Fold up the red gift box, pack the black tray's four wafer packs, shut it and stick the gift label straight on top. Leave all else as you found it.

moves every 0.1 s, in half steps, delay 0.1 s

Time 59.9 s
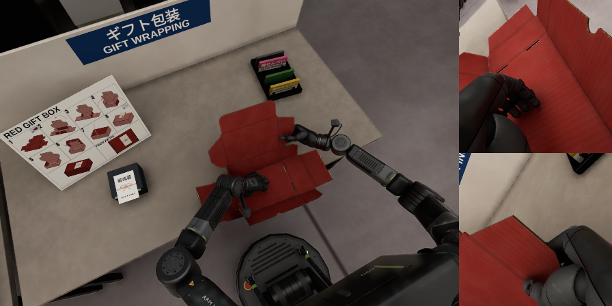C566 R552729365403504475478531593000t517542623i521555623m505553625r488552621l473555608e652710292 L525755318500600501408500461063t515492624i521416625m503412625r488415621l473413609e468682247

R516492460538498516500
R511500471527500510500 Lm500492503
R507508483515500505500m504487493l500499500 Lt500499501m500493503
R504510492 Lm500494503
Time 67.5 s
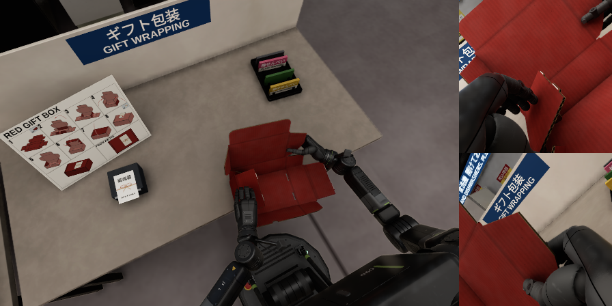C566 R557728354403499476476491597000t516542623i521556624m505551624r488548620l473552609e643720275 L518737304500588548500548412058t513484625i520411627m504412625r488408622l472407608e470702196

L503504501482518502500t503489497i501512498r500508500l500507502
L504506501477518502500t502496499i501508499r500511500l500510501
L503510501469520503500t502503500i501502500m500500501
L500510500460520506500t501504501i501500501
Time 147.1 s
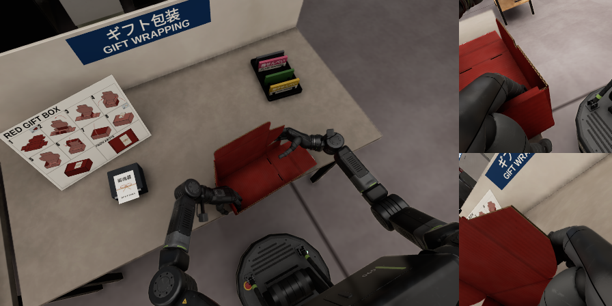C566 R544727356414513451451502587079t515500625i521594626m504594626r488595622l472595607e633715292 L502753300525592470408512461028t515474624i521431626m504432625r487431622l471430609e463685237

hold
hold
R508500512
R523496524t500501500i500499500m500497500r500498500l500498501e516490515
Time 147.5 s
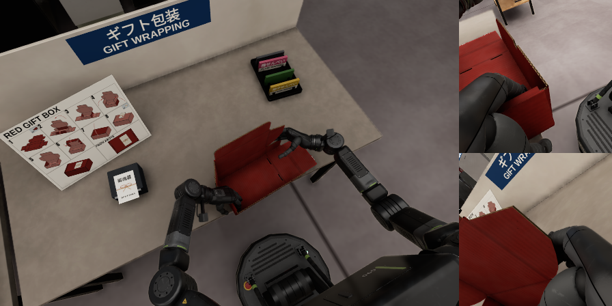C566 R544727356414513451451502587079t515500625i521594626m504594626r488595622l472595607e634715292 L502753300525592470409512461028t515474624i521431625m504432625r487431622l471430609e463685237

R544492540t500502500m500499500r500496500 Li500505499
R560488544t501514501i500493501m500496500
R573482519507498495500t500501500i500497500m500499500 Li500506499
R571476479512498492500t500509500i500495500m500496500
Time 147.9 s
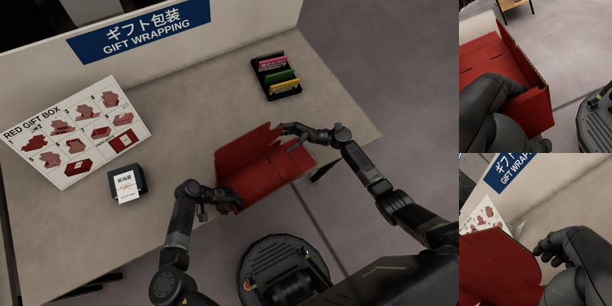C566 R555725364414513451451502587068t516508625i521590626m504591626r488591622l472593608e640712295 L502753300525592470409512461028t515474624i521431625m504432625r487431622l471430609e463685237

R561476438517498488500t499495499i500503499m500500499
R544478410521496486500t500500499i500501500m500498500r500498500l501498501
R510488392521494486500t500508499i500495500m500496500
R482500390521494486500t500500499i501500500m500499500
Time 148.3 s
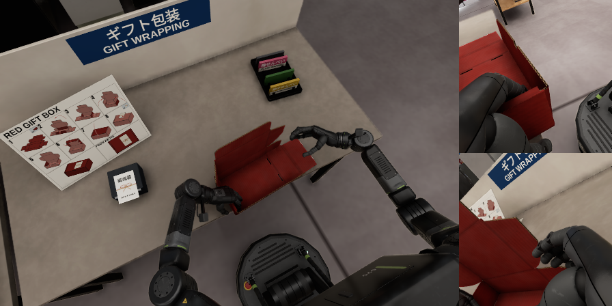C566 R567721352416526452450496586068t515507625i521591626m504589625r488591622l472593608e655713286 L502753300525592470409512461028t515474624i521432626m504432625r487431622l471430609e463685237

R462510388519496489500t500496500i500500499
R455514393517496489500
R451516392516496490500
R450516395517496489500
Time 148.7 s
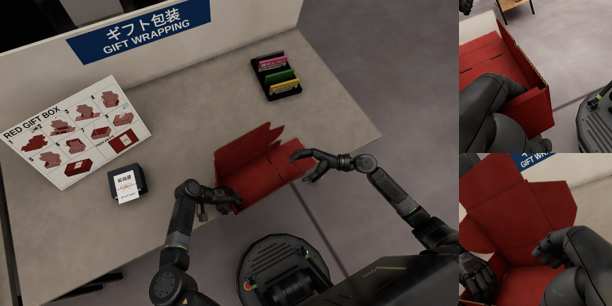C566 R562723328420540455446488584067t515506624i521588625m504588625r488589622l473591608e663714271 L502753300525592470409512461028t515474624i521432626m504432625r487431622l471430609e464685238

R448516391517496489500
R449518393517496488500
R449530406515496488500
R450544426514498491500 Li500506498
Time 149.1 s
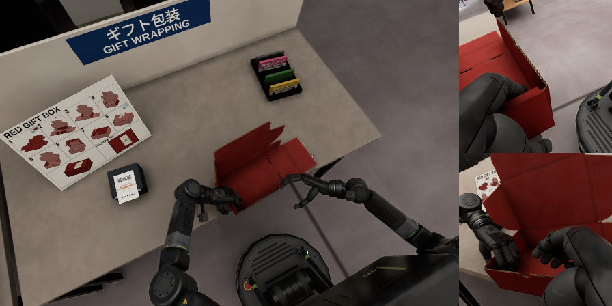C566 R552727304425552458443482580068t515505624i521589625m504588625r488589622l473591608e663715259 L502753300525592470409512461028t515474624i521432626m504432625r487431622l471430609e464685238

R450560450510498492500
R453566470509498495500
R460556484505498496500 Li499507499
R474540492503500497500
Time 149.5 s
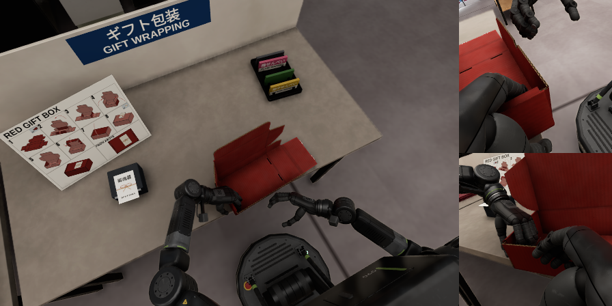C566 R542740292429559462441478578068t515505624i521589625m504588625r488589622l473591608e655719250 L502753300525592470409512461028t515474624i521432625m504432625r487431622l471430609e464685238

R487520498
hold
hold
R487502511
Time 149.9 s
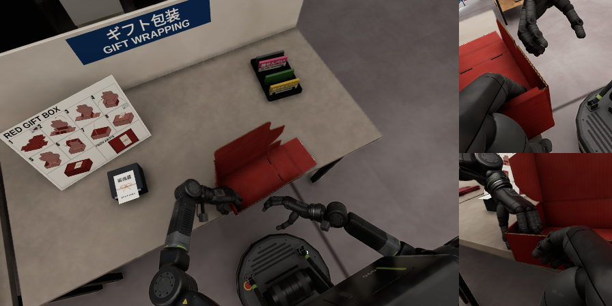C566 R540744291429560463441478577068t515505624i521589625m504588625r488589622l473591608e653719249 L502753300525592470409512461028t515474624i521432626m504432625r487431622l471430609e464685238

R479502518
R478500523 Li500507498
R484500521
R486500520500502500500
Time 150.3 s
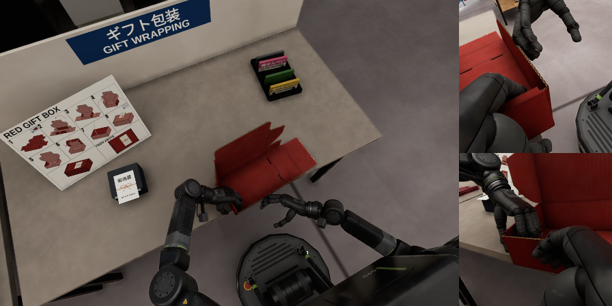C566 R537744293429560463441478578068t515505624i521589625m504588625r488589622l473591608e651720252 L502753300525592470409512461028t515474624i521432626m504432625r487431622l471430609e464685238

R487500517r499501499
R488500513r499502499
R491500510r499503499
Rr499505500 Li501507498
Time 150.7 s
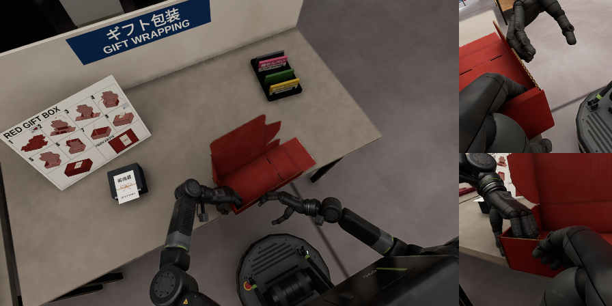C566 R536744296428560464442478578068t515505624i521589625m504588625r488586622l473591608e649721252 L502753300525592470409512461028t515474624i521432625m504432625r487431622l471430609e464685238

hold
Rr499506499 Lt500498500i500503499m500502500r500503500l502503500
R498500505499496498500 Lt500496500i500501500m500504500r500505500l502505500
R499500504499494498500m499501501r499505499 L492542477t500496500i499500500m500505500r500505500
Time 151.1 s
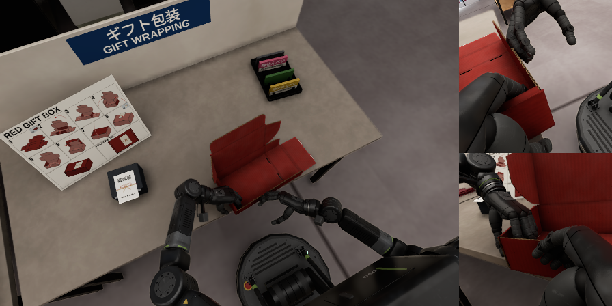C566 R536744296428560465442478579068t515505624i521589625m504588625r488588622l473591608e648721252 L502753300525592470409512461027t515473624i521431625m504432625r487433622l471432609e464685238

Rm500501500 L494544479t500496500m500499500r500505500l501504500
Rr499504499 L496544478t500497500m500499500r500501500l501504500
R498498505 L496546478t500497500i501500500l501504500
L498546477t500497500l501504500
